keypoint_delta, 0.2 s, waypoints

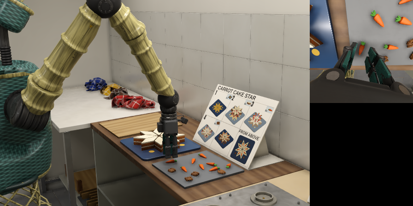R 41 618 1584, 1 100 0, 18 0 -98, 34. Base. Camera 677, -1 25 97, 100 4 0

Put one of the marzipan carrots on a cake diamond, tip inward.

R499512501501500492498499504 B500500500
